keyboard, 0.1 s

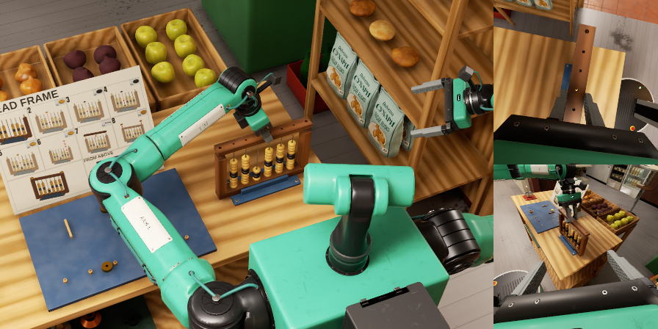R 426 1229 1244, -84 50 22, 11 -25 96, 110. L 74 1384 1315, 34 93 15, 41 0 -91, 29. Base. Camera 1588, 2 75 66, 100 -2 0

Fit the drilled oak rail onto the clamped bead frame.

L> f3 s1 x29
